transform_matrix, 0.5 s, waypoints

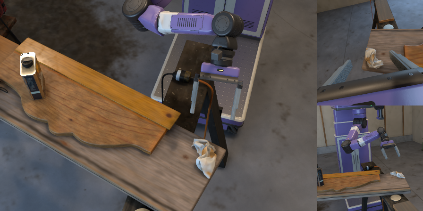R 881 126 946, 73 7 -67, 10 -99 0, 110. Camera 1563 176 1959, -54 -17 -83, -30 95 0
matrix: 0.671 0.101 0.735 0.881 0.069 -0.995 0.074 0.126 0.738 0.001 -0.675 0.946; gripper: 0.110

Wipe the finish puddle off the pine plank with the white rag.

done
